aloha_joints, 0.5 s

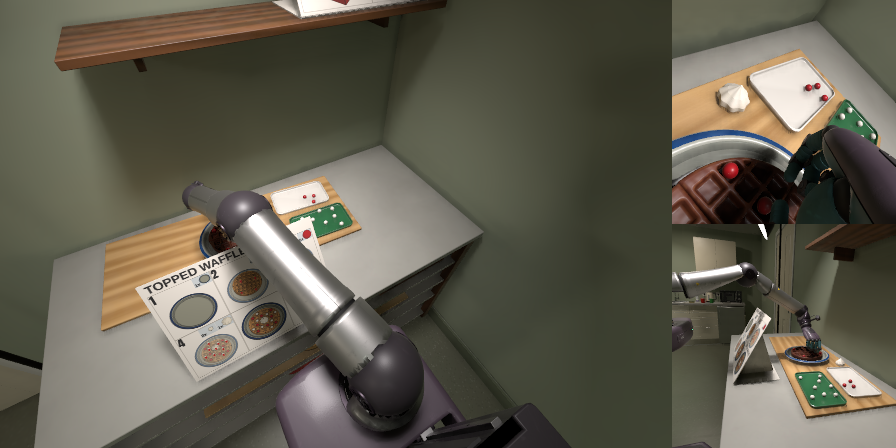R joints -16 76 0 42 -39 71 111, 725 78 58, 0 0 -100, 21 -98 0, 9, tips 18 29 106, 18 64 108, 6 43 74, -10 41 65, -21 38 59. Torso joints 746. Base. Camera 11 118 807, 56 -32 -76, -49 -87 0
[-0.287, 1.321, -0.004, 0.727, -0.683, 1.231, 1.929, 0.10, 0.018, 0.029, 0.106, 0.018, 0.064, 0.108, 0.006, 0.043, 0.074, -0.010, 0.041, 0.065, -0.021, 0.038, 0.059, 0.746, 0.000, 0.000, 0.000]

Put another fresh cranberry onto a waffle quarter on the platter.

[-0.108, 1.277, -0.012, 0.786, -0.693, 1.184, 1.885, 0.10, 0.018, 0.029, 0.106, 0.017, 0.064, 0.108, 0.006, 0.044, 0.074, -0.010, 0.040, 0.066, -0.020, 0.039, 0.058, 0.746, 0.000, 0.000, 0.000]
